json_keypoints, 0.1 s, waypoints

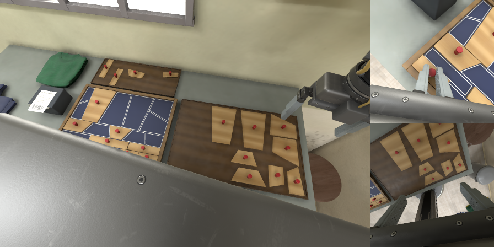R 370 -210 362, 0 1 -100, -8 -100 -1, 110. L 206 598 52, 46 37 -80, 63 -78 0, 14. Base. Camera 110 19 704, 44 14 -89, 30 -96 0
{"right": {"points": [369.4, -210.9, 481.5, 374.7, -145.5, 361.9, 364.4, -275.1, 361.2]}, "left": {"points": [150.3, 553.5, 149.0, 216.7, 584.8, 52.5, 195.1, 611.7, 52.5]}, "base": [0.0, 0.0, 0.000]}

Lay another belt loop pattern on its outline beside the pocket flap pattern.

{"right": {"points": [370.6, -209.5, 481.6, 374.5, -144.7, 361.6, 365.7, -274.4, 361.6]}, "left": {"points": [150.8, 553.6, 139.0, 215.3, 587.1, 42.4, 197.4, 609.5, 42.4]}}
